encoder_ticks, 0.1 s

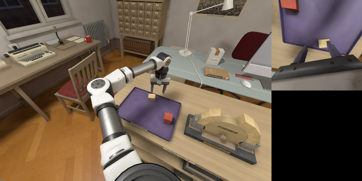R joints -46 92 87 88 86 94 124, 798 18 117, -3 -1 -100, -23 97 0, 66. Torso joints 622. Base. Camera 250 22 619, 70 19 -68, 26 -97 0
1524,3098,3037,3049,3030,3120,3463,66,622,0,0,2048

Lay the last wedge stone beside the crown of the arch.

1512,3074,3064,3021,3071,3082,3577,66,622,0,0,2048
